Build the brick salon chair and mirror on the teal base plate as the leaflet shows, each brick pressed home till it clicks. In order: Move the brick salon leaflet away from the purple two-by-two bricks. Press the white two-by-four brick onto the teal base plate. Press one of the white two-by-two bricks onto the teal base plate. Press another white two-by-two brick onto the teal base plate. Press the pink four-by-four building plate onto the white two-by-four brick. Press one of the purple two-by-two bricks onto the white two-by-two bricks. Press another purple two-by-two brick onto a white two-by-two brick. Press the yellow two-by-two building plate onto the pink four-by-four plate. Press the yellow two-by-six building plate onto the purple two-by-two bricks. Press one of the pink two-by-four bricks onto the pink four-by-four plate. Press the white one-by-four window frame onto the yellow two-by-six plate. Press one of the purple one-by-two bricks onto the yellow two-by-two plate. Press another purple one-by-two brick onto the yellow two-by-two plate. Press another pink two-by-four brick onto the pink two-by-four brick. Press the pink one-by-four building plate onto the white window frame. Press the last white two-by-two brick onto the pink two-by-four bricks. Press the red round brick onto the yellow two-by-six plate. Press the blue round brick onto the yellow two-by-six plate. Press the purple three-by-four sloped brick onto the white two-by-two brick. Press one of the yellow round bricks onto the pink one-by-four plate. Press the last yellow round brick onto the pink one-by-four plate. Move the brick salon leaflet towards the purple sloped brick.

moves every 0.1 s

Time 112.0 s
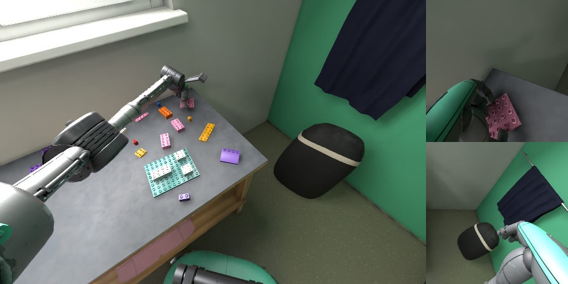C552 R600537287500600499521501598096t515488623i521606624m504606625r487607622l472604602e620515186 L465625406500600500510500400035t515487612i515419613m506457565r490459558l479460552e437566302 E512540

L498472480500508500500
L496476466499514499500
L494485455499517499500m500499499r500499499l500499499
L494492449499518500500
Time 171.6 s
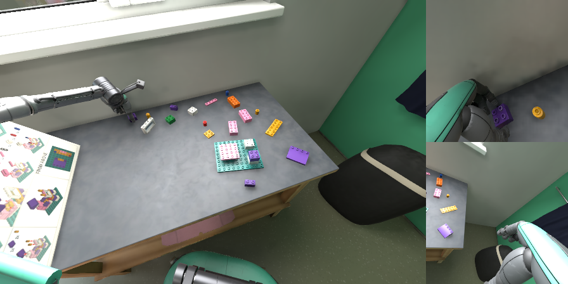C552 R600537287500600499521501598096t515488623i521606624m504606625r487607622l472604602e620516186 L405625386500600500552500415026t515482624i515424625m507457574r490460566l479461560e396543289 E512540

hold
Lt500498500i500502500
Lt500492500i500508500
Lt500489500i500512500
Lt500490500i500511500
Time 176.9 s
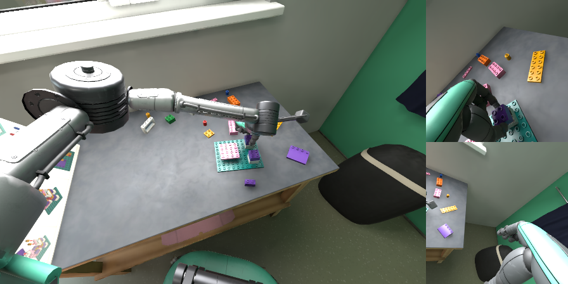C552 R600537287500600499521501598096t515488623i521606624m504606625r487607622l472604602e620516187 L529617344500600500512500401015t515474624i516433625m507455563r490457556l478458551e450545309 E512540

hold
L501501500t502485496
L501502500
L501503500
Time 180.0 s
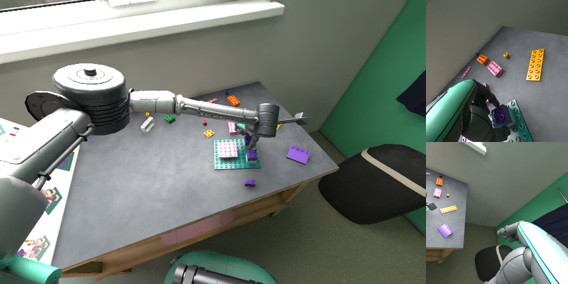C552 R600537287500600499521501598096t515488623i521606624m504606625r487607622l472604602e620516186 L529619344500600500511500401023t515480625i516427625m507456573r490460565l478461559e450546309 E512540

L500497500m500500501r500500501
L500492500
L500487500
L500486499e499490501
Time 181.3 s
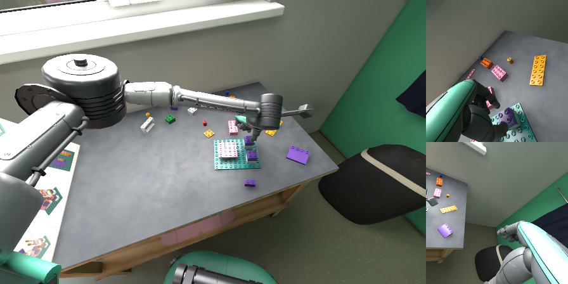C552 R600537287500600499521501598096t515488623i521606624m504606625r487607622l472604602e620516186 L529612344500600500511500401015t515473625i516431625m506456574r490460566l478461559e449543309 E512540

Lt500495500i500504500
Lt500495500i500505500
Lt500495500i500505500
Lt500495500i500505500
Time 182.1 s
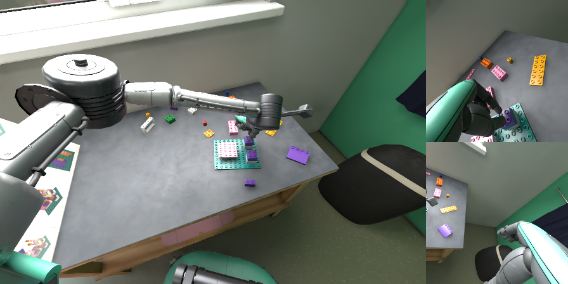C552 R600537287500600499521501598096t515488623i521606624m504606625r487607622l472604602e620516186 L529612344500600500511500401000t515462625i516442626m506456574r490460566l478461559e449543309 E512540

Li501506500
L500500500t500498500
L500503500t501489496i502511496m500500499r500500499
L500507500t502479491i503520491m500500497r500500497l501500498
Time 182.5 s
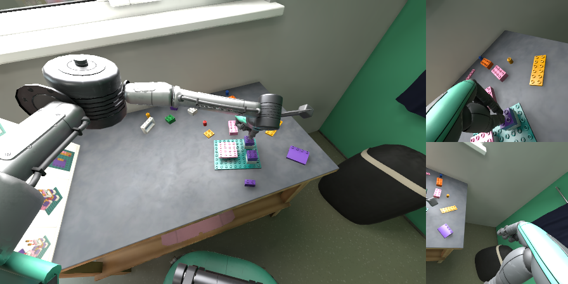C552 R600537287500600499521501598096t515488623i521606624m504606625r487607622l472604602e620516186 L529613344500600500511500401000t515458625i517447626m506456574r490460566l478461559e449543309 E512540

L500509500t501484494i502515494l501499497
L500508500t501493497i500507497m500500497r500500497
L499509500t502490496i500510496m500500497r500500497l501500498
L498512500t504475489i505524488m500500497r500500497l500500498
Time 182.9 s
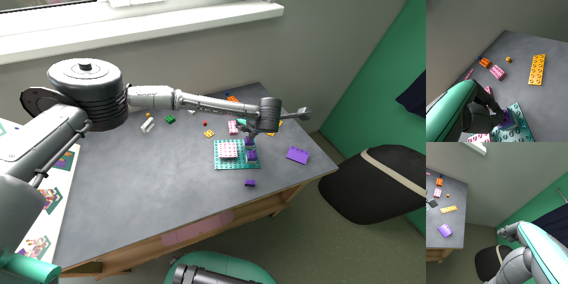C552 R600537287500600499521500598096t515488623i521606624m504606625r487607622l472604602e620516187 L529614344500600501511501401000t514457624i517448625m507456570r490460562l479460556e450544310 E512540

Lt507463479i508535478m500500497r500500497l500500498
Li508536478
L499506499t506473486i506527485m500501500r499500500l501500500
L499500497t506490496i502509496m500501504r500500502l500500503
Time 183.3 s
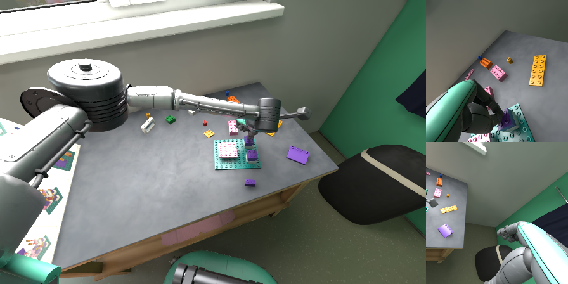C552 R600537287500600499521501598096t515488623i521606624m504606625r487607622l472604602e620516187 L529614345500600501511501401000t510455623i517450625m507456567r490460560l479460554e450544309 E512540

L499496498t505509500i499493500m500500506r500499505
L499492499t503505501i499496501m500500506
L500486500t502509501i498492501r500499503l500500502
L500483500t501512501i499489500r500500502e499489501
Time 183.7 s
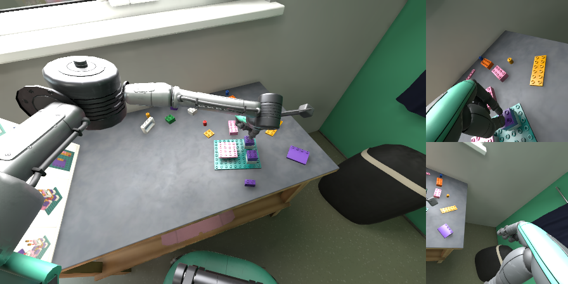C552 R600537287500600499521501598096t515488623i521606624m504606625r487607622l472604602e620516186 L529611344500600500511501401000t515462624i516444626m507457574r490459565l479460557e449543309 E512540

L500483500t500516500i499485499l500500502
L500486500t500516500i499484500
L499492500l500501501
hold
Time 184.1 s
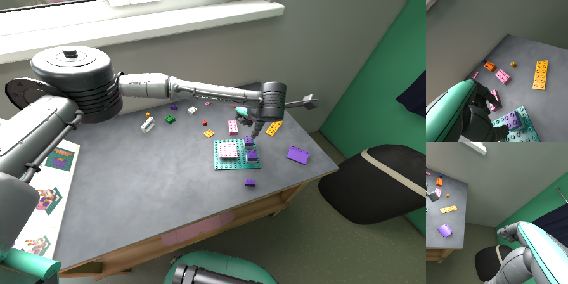C552 R600537287500600499521501598096t515488623i521606624m504606625r487607622l472604602e620516186 L529606344500600500511500401024t515480625i515426626m507457575r490459566l478460559e448540309 E512540

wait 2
Li500499500
Lt500504500i500495500
Lt500512501i500485501
Lt500522500i500477500
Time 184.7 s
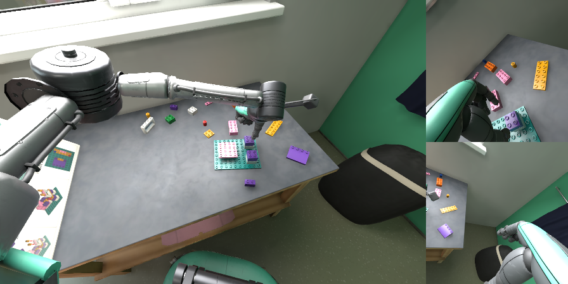C552 R600537287500600499521501598096t515488623i521606624m504606625r487607622l472604602e620516186 L529605344500600500511500401030t515484625i515422626m507457575r490459566l478461559e448540310 E512540

Lt500525498i500478498
Lt501519498i501485497
Lt500510498
hold
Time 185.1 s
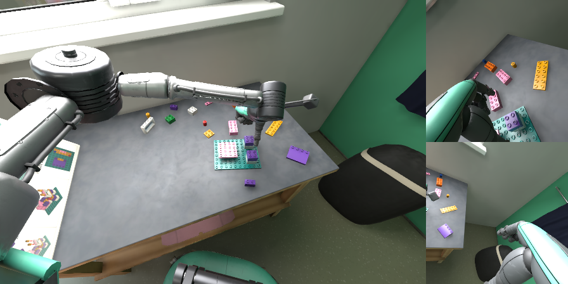C552 R600537287500600499521501598096t515488623i521606624m504606625r487607622l472604602e620516186 L529605344500600500511500401069t515511623i515396624m507457575r490459566l478461559e448540309 E512540

hold
L496500501500502500500
L492502503500505500500t500493502i500503501
L487503506500509500500t500487502i500508502
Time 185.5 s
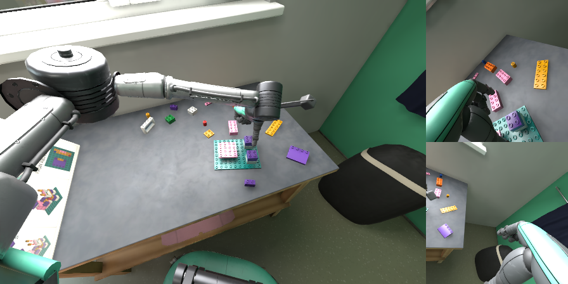C552 R600537287500600499521501598096t515488623i521606624m504606625r487607622l472604602e620516186 L527606344499600500507500400070t515511623i515395624m507457575r490459566l478461559e446540310 E512540

L484503507500511500500t500485500i499511501
L481504508500513500500t500489498i500512500
L479505509500515500500t500492493i500511494
L478505509499515499500t500491487i500512486e469496495
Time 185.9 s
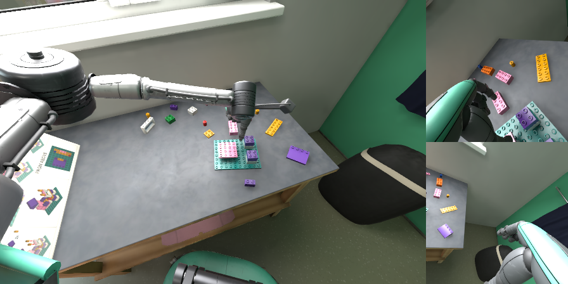C552 R600537287500600499520501598096t515488623i521606624m504606625r487607622l472604602e620516186 L519608348499600501488501401045t515494622i515411624m507457575r490459566l478461559e434539308 E512540

L478504509499515499500t501490485i501512484
L478504510500516500500t501492489i501509488
L478505510500516500500t500493497i501505499m500500499r500500499l501500499
L478505510500516500500t500500498i500500499r500501500l501500500
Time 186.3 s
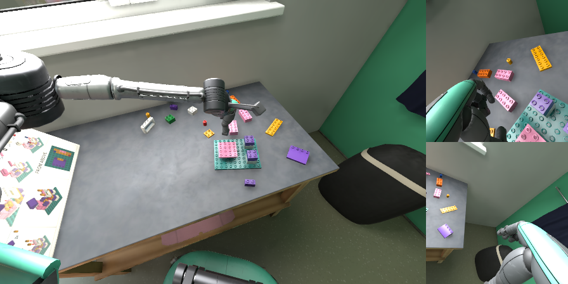C552 R600537287500600499521501598096t515488623i521606624m504606625r487607622l472604602e620516186 L510610352500600500465500406028t516483608i516424609m507457574r490459566l478461559e422538305 E512540

L477506509500516500500t499499499i500503498
L477506509499516500500t501491497i502511494m500500498r500500499l500500499
L478506509499516499500t500500499i500500499m500500501r499500500l500500501e483496492
L479506510500516499500t500501499l500500501
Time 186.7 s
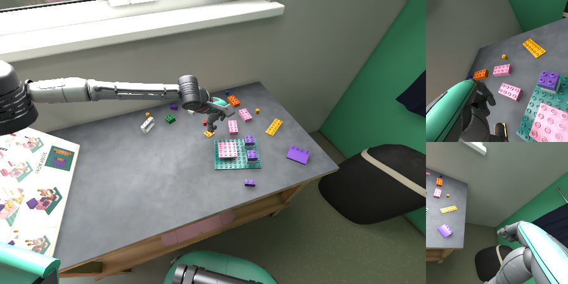C552 R600537287500600499521501598096t515488623i521606624m504606625r487607622l472604602e620516186 L500612356500600499443500418019t516478606i517431605m507457573r490460565l479461559e413538301 E512540

L480508509500515500500i499494502r500500501l500500501
L482509508500513500500t500501500
L485510507500511500500
L490511504500508500500
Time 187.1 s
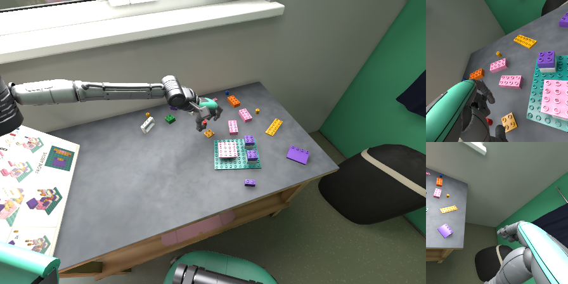C552 R600537287500600499521501598096t515488623i521606624m504606625r487607622l472604602e620516186 L493616360500600500428500431026t516482606i516425607m507457575r490460566l479461560e409538299 E512540

L494512502500504500500
L497508501
hold
hold
hold
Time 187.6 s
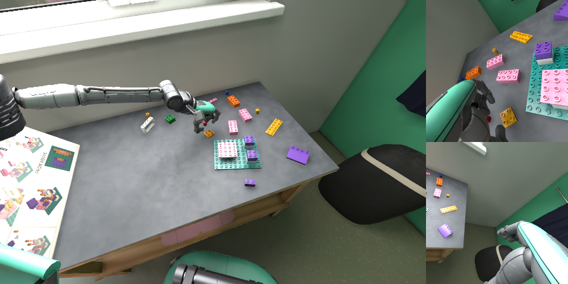C552 R600537287500600499521501598096t515488623i521606624m504606625r487607622l472604602e620516186 L491620360500600500426500433026t516482606i516425607m507457575r490460566l479461560e409540299 E512540

L501507500
L501515501
L500520500
L500521500e507506503
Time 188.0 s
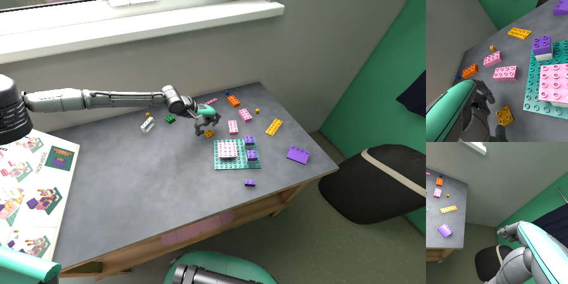C552 R600537287500600499521501598096t515488623i521606624m504606625r487607622l472604602e620516186 L491625361500600499426500433026t516482606i516425607m507457575r490460566l479461560e410542300 E512540

L500518500
L500513500
L500507499
hold
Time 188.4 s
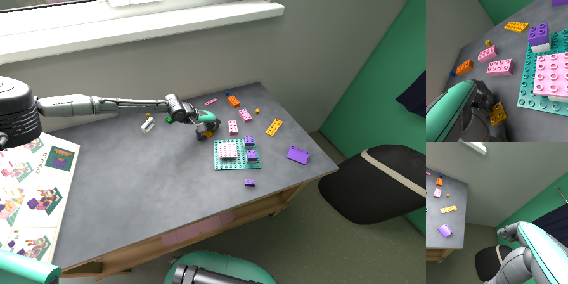C552 R600537287500600499521501598096t515488623i521606624m504606625r487607622l472604602e620516186 L491631361500600500426500433026t516482606i516425607m507457575r490460566l479461560e412544301 E512540

hold
hold
L500498500
L500496500
hold
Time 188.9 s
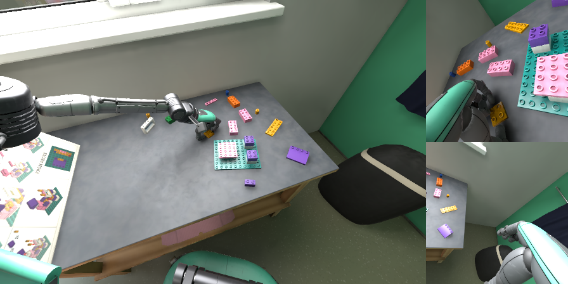C552 R600537287500600499521501598096t515488623i521606624m504606625r487607622l472604602e620516186 L491630361500600500426500433026t516482606i516425607m507457575r490460566l479461560e412544301 E512540

L500498500
Lt500498500i500503500
Lt501492500i501508500
Lt501489500i501512500
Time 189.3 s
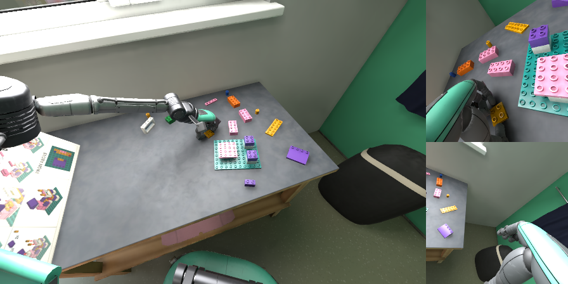C552 R600537287500600499521501598096t515488623i521606624m504606625r487607622l472604602e620516186 L491630361500600500426500433022t516479606i517428607m507457575r490460566l479461560e412544301 E512540

Li501512500
Li500502500
Lt500503499i501502498m500500499l500500499
Lt500501498i501504497m500500497r500500497l500500498
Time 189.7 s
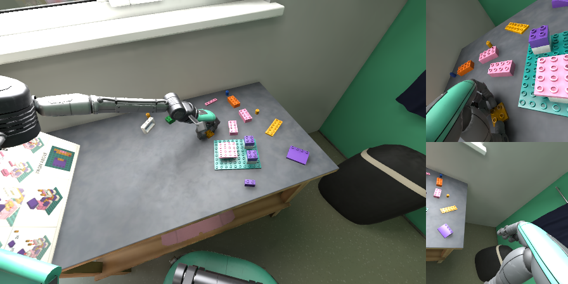C552 R600537287500600499521501598096t515488623i521606624m504606625r487607622l472604602e620516186 L491630361500600500426500433016t517476607i517433608m507457574r490460566l478461559e412544301 E512540

Lt500500498i501505497l501500497
Lt500496499i500506499m500500497r500500497
Lt500494499m500500497r500500497l501499497
Lt500495498i501506498m500500497r500500497
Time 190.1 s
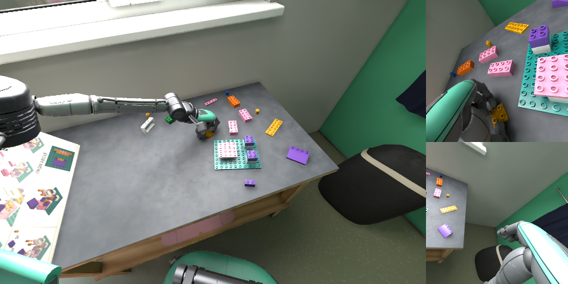C552 R600537287500600499521501598096t515488623i521606624m504606625r487607622l472604602e620516187 L491630361500600500426500433016t517476607i517434608m507457570r490460562l479461556e412544301 E512540

Lm500500497r500500497l500500498
Lm500500497r500500497l500500498
L500498500
L501489499500501500500i501507497m500500497r500499497l500499498
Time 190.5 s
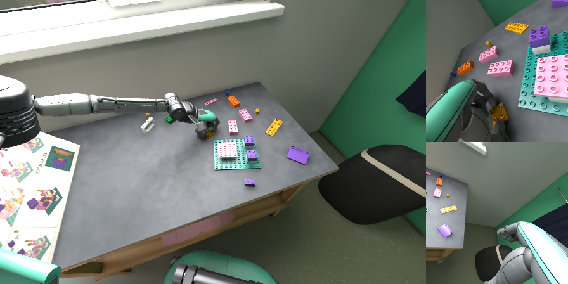C552 R600537287500600499521501598096t515488623i521606624m504606625r487607622l472604602e620516186 L491629361500600499425500433015t517475607i517433608m507457567r490460559l479460553e412544300 E512540

L503478497500503500500
L508473491500509500500
L514473483500516500500m500499498r499499499l500499499
L519479477500520500500
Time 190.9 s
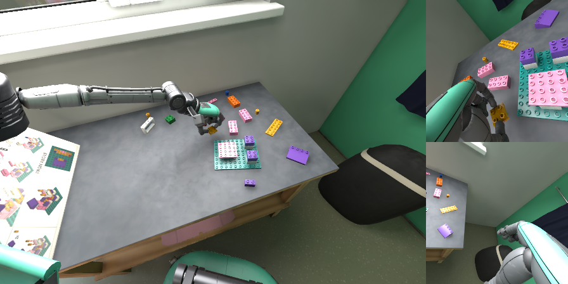C552 R600537287500600499521501598096t515488623i521606624m504606625r487607622l472604602e620516186 L496618356500600500415500447016t517475607i517433608m507456564r490459557l478459552e410540300 E512540

L523486474500521500500
L525491472500522500500m500499499r500498499l500499499e507499504
L525494471500522500500e509501505
L524498471499522500500e512505506
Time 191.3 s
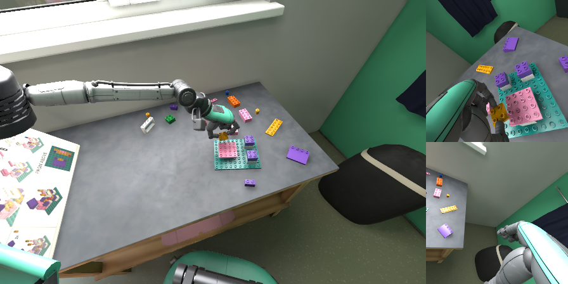C552 R600537287500600499521501598096t515488623i521606624m504606625r487607622l472604602e620516186 L506615343500600500403500477016t517475607i517433608m507455563r490457556l478458551e412539301 E512540

L522502473499520500500e513507506
L517507481500514499500
L510513488500509500500
L505509495
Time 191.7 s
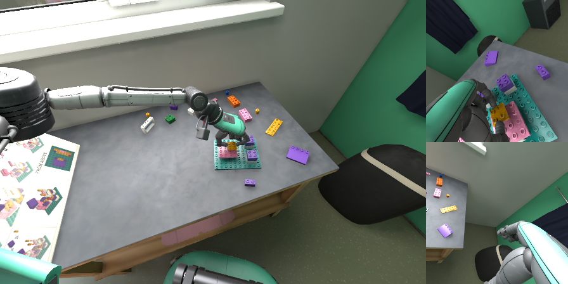C552 R600537287500600499521501598096t515488623i521606624m504606625r487607622l472604602e620516186 L513619336499600500400499497016t517475607i517433608m507455563r490457556l478458551e417543303 E512540

L502503498
L500500500500500499500
hold
hold
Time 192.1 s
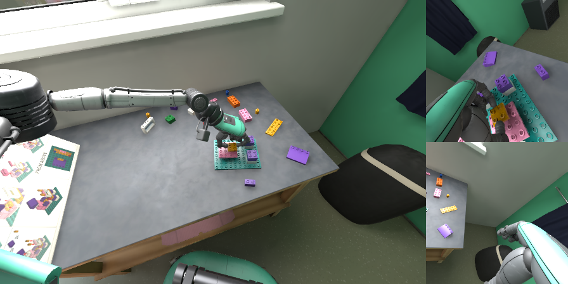C552 R600537287500600499521501598096t515488623i521606624m504606625r487607622l472604602e620516186 L513619336500600500400500497016t517475607i517433608m507455563r490457556l478458551e417544303 E512540

L500501500499501500500
L500503501
L500503501499501500500
L500503501499501501500
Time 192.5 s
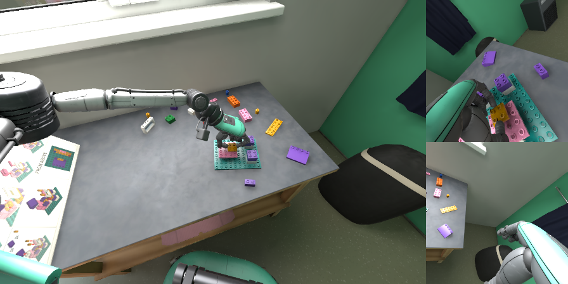C552 R600537287500600499521501598096t515488623i521606624m504606625r487607622l472604602e620516186 L513620336500600499400500498016t517475607i517433608m507455563r490457556l478458551e418545303 E512540

L500504501
L500504500
L500502500
hold
hold
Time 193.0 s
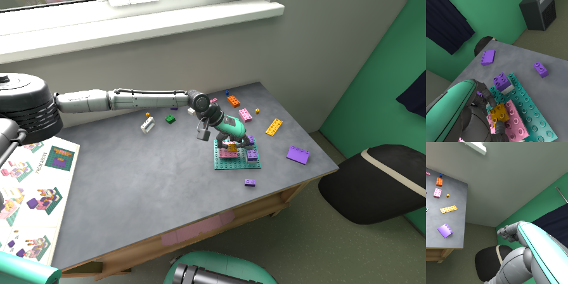C552 R600537287500600499521501598096t515488623i521606624m504606625r487607622l472604602e620516186 L513621336499600499400499499016t517475607i517433608m507455563r490457556l478458551e419545304 E512540

L500501500
L500502500
hold
hold
L500502500t499491496i502513494m500501501r500500501l501501501
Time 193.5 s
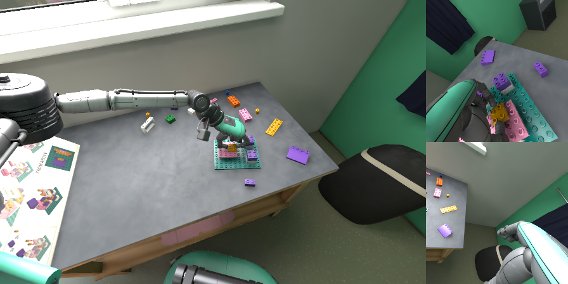C552 R600537287500600499521501598096t515488623i521606624m504606625r487607622l472604602e620516187 L513621336499600499400499499016t517475607i517433608m507455563r490457556l478458551e419545304 E512540

L500503500t500484493i504519490m500501502
L500506500t501480491i505522487m500500501
L500509499t501479490i504523487
L499511499t500478490m500499499r500500499
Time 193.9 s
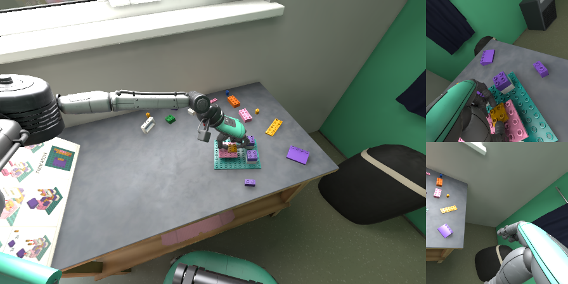C552 R600537287500600499521501598096t515488623i521606624m504606625r487607622l472604602e620516187 L514622337500600499400500498016t517475607i517434608m507455564r490457557l479459552e419546304 E512540

L499512500l500499499
hold
L499512500
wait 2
L498509500
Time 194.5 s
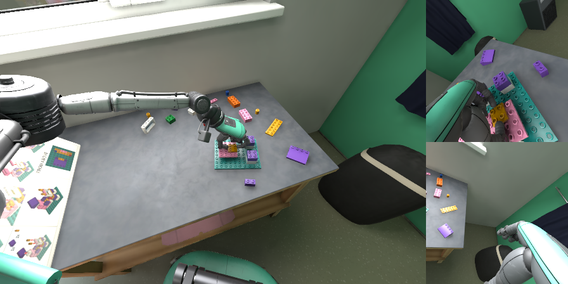C552 R600537287500600499521500598096t515488623i521606624m504606625r487607622l472604602e620516187 L514622337500600499400500498017t517476607i517434608m507455563r490457556l478458551e420546304 E512540

L498505500
L499503500
L499501500t501483493i503518491
L499500500t500494498i501507498
